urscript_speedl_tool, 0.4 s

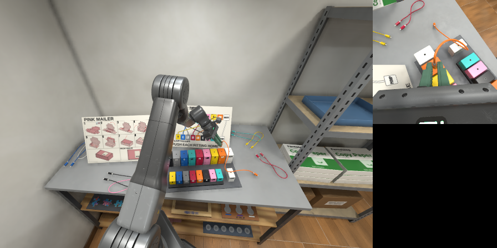R 198 626 601, 59 76 -28, -41 -2 -91, 10. Base. Head -38 39. Camera 791, 0 62 78, 100 0 0

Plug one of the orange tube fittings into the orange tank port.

speedl(in_tool([-0.030, -0.016, 0.066, 0.02, 0.08, 0.02]), a=5)
rq_move(255)
set_base([0.000, 0.000, 0.000])
set_head([0.00, 0.00])
